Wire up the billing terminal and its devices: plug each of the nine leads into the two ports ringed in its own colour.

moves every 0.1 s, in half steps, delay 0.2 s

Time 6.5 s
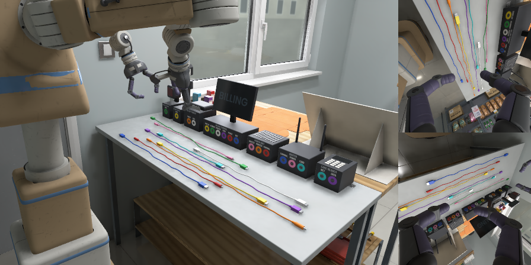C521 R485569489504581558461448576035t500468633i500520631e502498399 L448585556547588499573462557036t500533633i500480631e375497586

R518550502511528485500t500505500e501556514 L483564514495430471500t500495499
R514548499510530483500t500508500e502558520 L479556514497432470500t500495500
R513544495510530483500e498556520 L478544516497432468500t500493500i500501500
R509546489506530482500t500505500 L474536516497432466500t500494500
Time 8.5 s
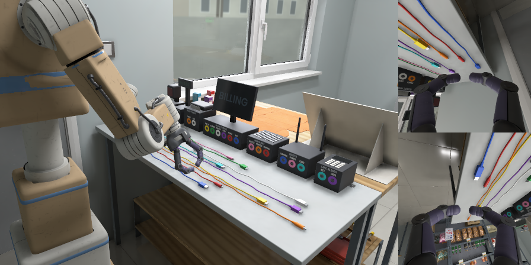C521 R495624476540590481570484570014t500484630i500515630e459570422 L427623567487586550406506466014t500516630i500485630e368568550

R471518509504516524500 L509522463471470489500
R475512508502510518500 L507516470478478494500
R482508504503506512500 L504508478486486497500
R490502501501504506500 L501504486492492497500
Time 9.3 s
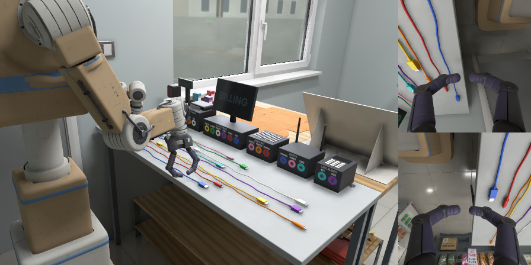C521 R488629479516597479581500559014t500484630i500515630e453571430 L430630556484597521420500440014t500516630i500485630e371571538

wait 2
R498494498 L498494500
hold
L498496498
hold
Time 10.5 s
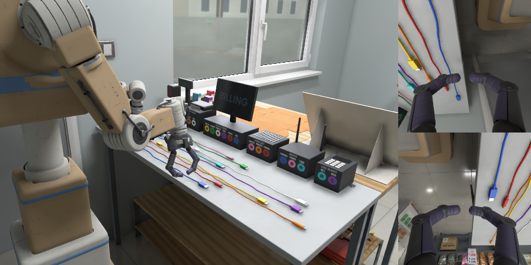C521 R488629480516597479581499559014t500484630i500515630e454571431 L430629557485596521420500440014t500516630i500485630e372571540

B529509504
B534511505
B538513506
B541514506
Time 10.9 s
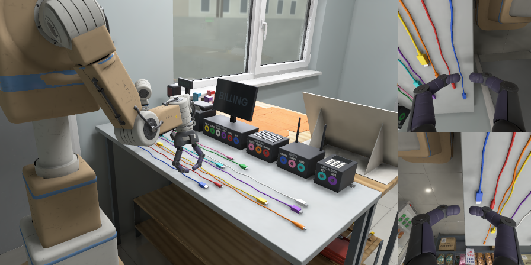C521 R495629490516597479580500560014t500484630i500515630e462571443 L436629567484596521420500439014t500516630i500485630e379571550

B543514507
B543514507
B541514506
B540513506
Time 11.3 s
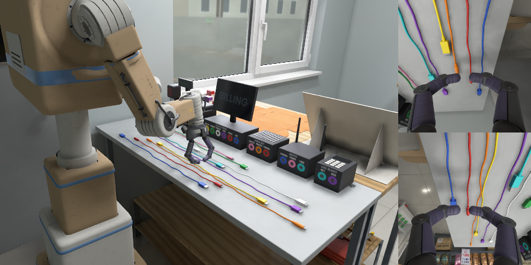C521 R505629508516596479579500562014t500484630i500515630e473571460 L444629584484597520422500438014t500516630i500485630e387571566

B535511506
B530510505
B525508504
B518506502
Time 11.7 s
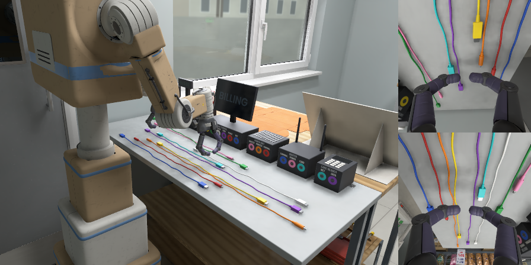C521 R514629525517596480578500563014t500484630i500515630e482571475 L452629599483597520423500436014t500516630i500485630e395571579

B511504501
L498496498
hold
hold
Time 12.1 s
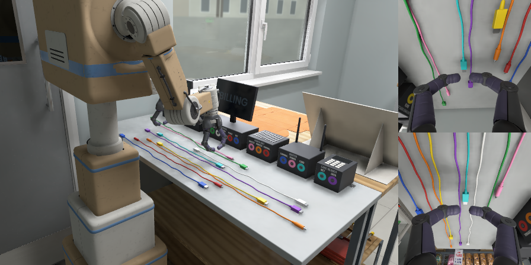C521 R517629532517596480577500563014t500484630i500515630e485571480 L455629606483597520423500436014t500516630i500485630e397571584

hold
hold
hold
hold
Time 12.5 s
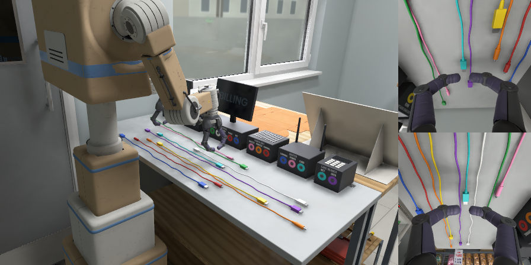C521 R517629531517596480577500563014t500484630i500515630e485571480 L455629605483596520423500436014t500516630i500485630e397571584

hold
R498502498 L498502498
R500506498 L498506500
R500504500
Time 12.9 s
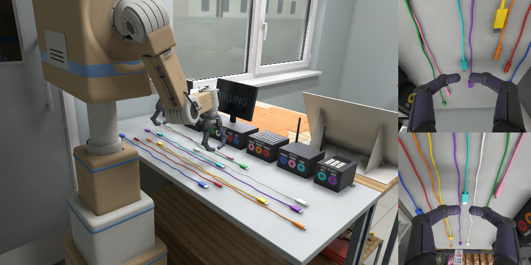C521 R517629531517596480577500564014t500484630i500515630e485571480 L455629605483596520423500436014t500516630i500485630e397571584

R498500500
L500498498
hold
hold
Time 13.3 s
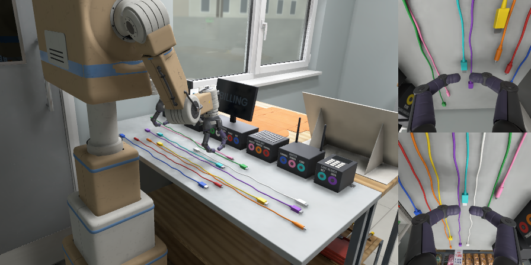C521 R517630531517596480577500564014t500484630i500515630e485571480 L455630606483596520423500436014t500516630i500485630e398571584

hold
R500516500t500501499i500498499 L502516500
R500536500500498500500t500503498i500495498 L504536500
R500546500t500501500i500499500 L504544500
R500546500502498502500t500502499i500497499 L502544500
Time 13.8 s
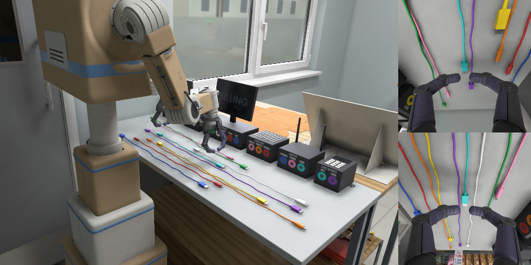C521 R518634532517596480577500564011t500485629i500514630e486570480 L456634606483596520423500436014t500516630i500485630e399571583

R500536498t500500501i500500501 L500536500
R498528498t500502499i500496499 L500530498
R498522498t500500501i500501501 L498522498
R498514498 L498514500
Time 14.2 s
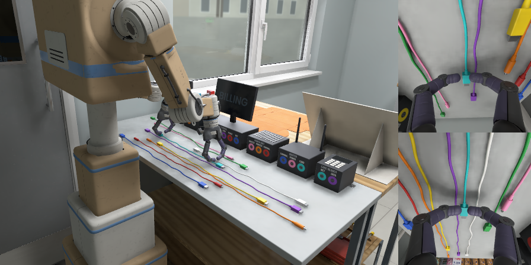C521 R518643532516597480576500564009t500487629i500512630e488569481 L456643606483596520423500436014t500516630i500485630e402570581

R498504498
Rt500499501
Li500499501
Rt500498502
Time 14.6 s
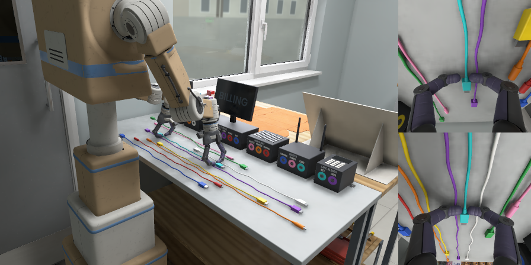C521 R518645532516597480576500565008t500488629i500513630e489569482 L456645606483597520423500436014t500516629i500485630e402570581

Lt500499501
R498500500500500498500
Lt500499502
Rt500498502 Li500499502
Rt500503502i500495501 Lt500496501i500504501
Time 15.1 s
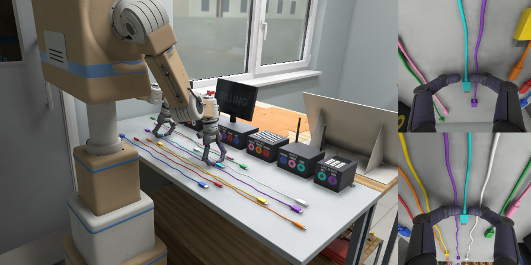C521 R518645532517597480576500565009t500487629i500513630e489569482 L456645606483597520423500436014t500516630i500485630e402570581

R498502498t500504501i500495500 L498502500
Ri500495500 L496502498t500496500i500505500
Rt500499500i500498500 Lt500497500i500505500
Rt500501499i500497498 L496502498t500497500i500505500
Rt500503498i500494497 Lt500497501i500504501
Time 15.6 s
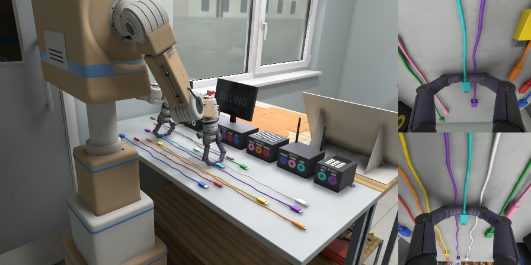C521 R518645532517597480576500565003t500489630i500509631e489569482 L456645606483597520423500436005t500512629i500490630e402570581

R498500498t500505498i500492496 Lt500500499i500502499
Lt500498498i500505497
Lt500495497i500508495
R500494498 L496496498
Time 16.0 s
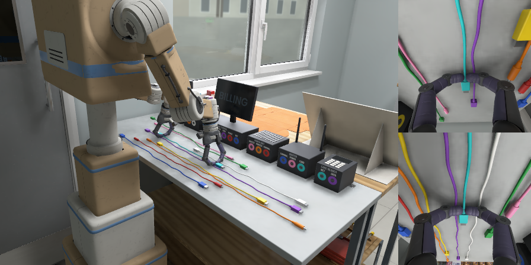C521 R518645532517597480576500565001t500489629i500507630e489569482 L456645606484597520423500436002t500511629i500492630e402570581

R500486500500500500500 L496486498
R500462504500498500500t500505498 L494462499500498500500
R497436510500494500500t500503499i500495498 L488436499500494500500t500498499i500505498
R499422530500486500500i500496498 L468422497500486500500i500504498
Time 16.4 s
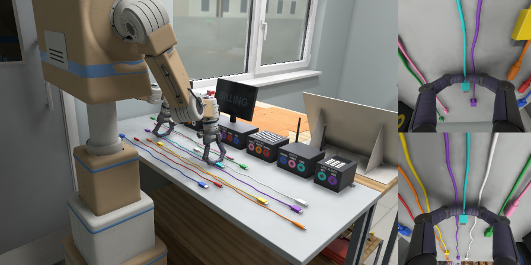C521 R518644532517597480576500565001t500490629i500507630e488569481 L456643606483597520423500436001t500510629i500493630e400571581

R503424551500478500500i500495497 L450424495500478500500i500505498
R505442557498478500500t500504498i500494497 L450444495500476500500t500497499i500506497
R504466547498480500500t500505498i500493496 L458466498500478502500t500496498i500507496
R502484524t500505497i500492495 L474486498500486502500t500495498i500508496
